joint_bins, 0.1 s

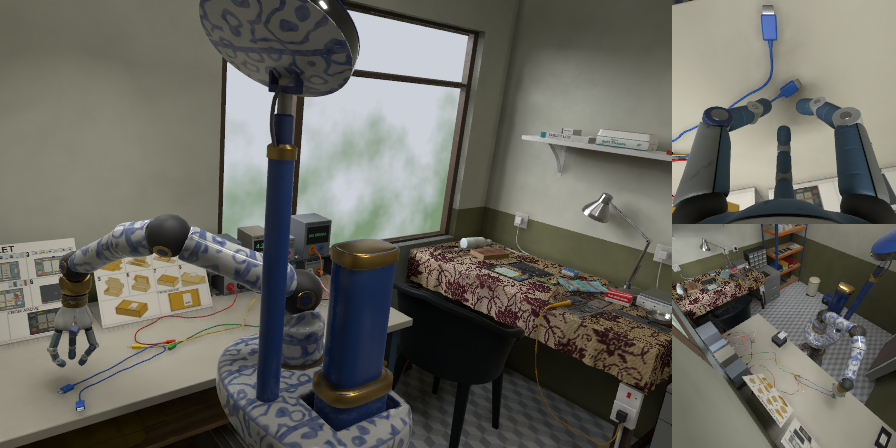R joints -73 60 -43 76 -131 -60 151, 421 447 87, -4 9 -100, 65 76 4, 34, tips 0 -25 147, 21 12 146, -22 13 147. Torso joints 529. Base. Camera -876 666 818, 75 -61 -26, -61 -79 9

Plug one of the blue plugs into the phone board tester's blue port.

128 131 129 127 129 130 128 60 128 128 128 128 128 128 128 128 128 128 128 128 128
